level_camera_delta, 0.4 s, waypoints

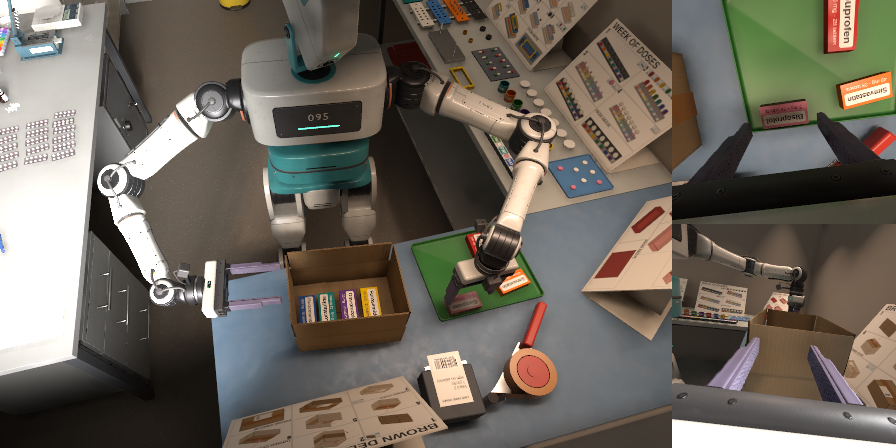R -156 924 428, 100 1 9, 9 1 -100, 76. L 324 1003 431, 0 100 1, 97 0 25, 102. Base. Camera 1086, -1 84 54, 100 1 0

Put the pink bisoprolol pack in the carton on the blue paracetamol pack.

R500500500 L500551499499500499500 B500500500
